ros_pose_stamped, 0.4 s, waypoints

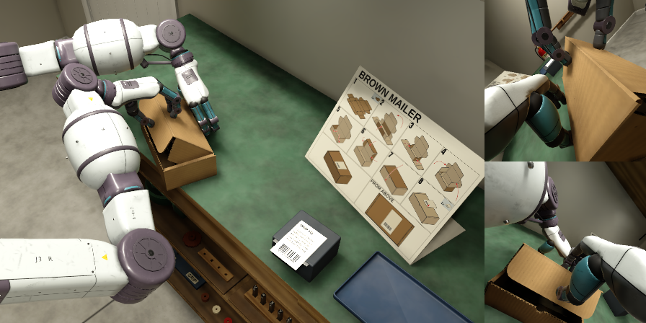R 745 12 1005, 32 -12 -94, 89 -31 34, 43, tips 22 26 153, 30 90 155, 6 90 155. L 872 0 913, 12 -16 -98, 26 96 -13, 68, tips 20 -14 153, 30 -103 155, 6 -102 155. Base. Camera 243 -848 1866, 46 50 -73, 73 -69 -1
right_pose: {position: {x: 0.7451, y: 0.0118, z: 1.0055}, orientation: {x: 0.803, y: 0.570, z: 0.098, w: 0.142}}
right_gripper: {position: 0.0430}
right_thumb: {thumb_x: 0.0219, thumb_y: 0.0264, thumb_z: 0.1529}
right_index: {index_x: 0.0302, index_y: 0.0897, index_z: 0.1551}
right_middle: {middle_x: 0.0059, middle_y: 0.0898, middle_z: 0.1546}
left_pose: {position: {x: 0.8723, y: -0.0001, z: 0.9135}, orientation: {x: 0.126, y: 0.987, z: -0.073, w: 0.070}}
left_gripper: {position: 0.0684}
left_thumb: {thumb_x: 0.0197, thumb_y: -0.0136, thumb_z: 0.1531}
left_index: {index_x: 0.0300, index_y: -0.1025, index_z: 0.1546}
left_middle: {middle_x: 0.0058, middle_y: -0.1022, middle_z: 0.1546}
base: {forward: 0.0000, left: 0.0000, turn_left: 0.000}

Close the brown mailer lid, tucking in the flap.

right_pose: {position: {x: 0.7543, y: 0.0080, z: 0.9968}, orientation: {x: 0.805, y: 0.572, z: 0.088, w: 0.132}}
right_gripper: {position: 0.0423}
right_thumb: {thumb_x: 0.0209, thumb_y: 0.0268, thumb_z: 0.1531}
right_index: {index_x: 0.0292, index_y: 0.0887, index_z: 0.1541}
right_middle: {middle_x: 0.0060, middle_y: 0.0897, middle_z: 0.1546}
left_pose: {position: {x: 0.8720, y: 0.0002, z: 0.9135}, orientation: {x: 0.124, y: 0.987, z: -0.074, w: 0.070}}
left_gripper: {position: 0.0681}
left_thumb: {thumb_x: 0.0222, thumb_y: -0.0136, thumb_z: 0.1532}
left_index: {index_x: 0.0300, index_y: -0.1027, index_z: 0.1546}
left_middle: {middle_x: 0.0058, middle_y: -0.1026, middle_z: 0.1546}
